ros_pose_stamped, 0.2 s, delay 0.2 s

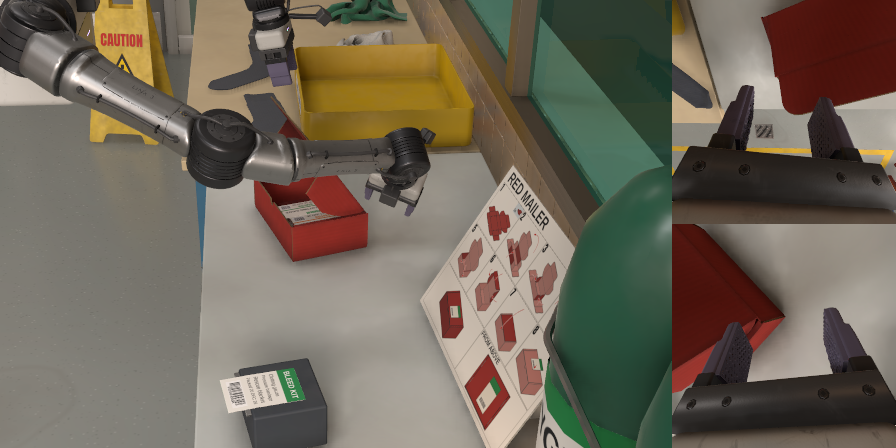R 661 -220 927, -4 60 -80, 90 -33 -29, 70. L 470 -17 1103, 21 5 -98, -20 -98 -9, 54. Camera 413 -1868 1827, 8 86 -50, 100 -8 1
right_pose: {position: {x: 0.6606, y: -0.2196, z: 0.9273}, orientation: {x: -0.802, y: -0.508, z: -0.148, w: 0.277}}
right_gripper: {position: 0.0704}
left_pose: {position: {x: 0.4703, y: -0.0169, z: 1.1035}, orientation: {x: -0.988, y: 0.105, z: -0.104, w: 0.034}}
left_gripper: {position: 0.0542}

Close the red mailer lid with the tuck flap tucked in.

right_pose: {position: {x: 0.6777, y: -0.1802, z: 0.9243}, orientation: {x: -0.708, y: -0.624, z: -0.210, w: 0.254}}
left_pose: {position: {x: 0.4754, y: -0.0583, z: 1.1200}, orientation: {x: -0.952, y: 0.221, z: -0.177, w: 0.116}}
left_gripper: {position: 0.0937}
